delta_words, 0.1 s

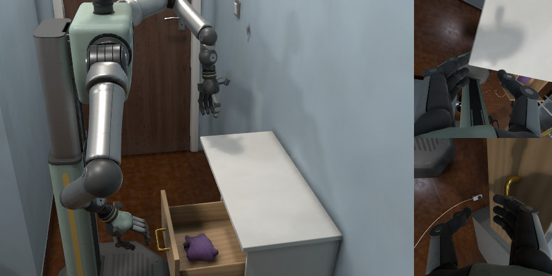R -203 1085 1181, 55 83 12, 81 -56 16, 40, tips 0 -31 145, 23 27 146, 0 27 146, -23 27 146. L 42 865 1735, 9 98 -18, 44 -21 -88, 52, tips 0 36 145, 23 -34 146, 0 -34 147, -23 -34 147. Base. Camera 1805, 1 50 87, 100 -3 0

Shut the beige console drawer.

R right 15 down 18 away 3 tipright 1 close 1t500502500i500501500m500501500r500501500 L right 0 open 1t500501500i500500500m500500499r500500500 B500500500
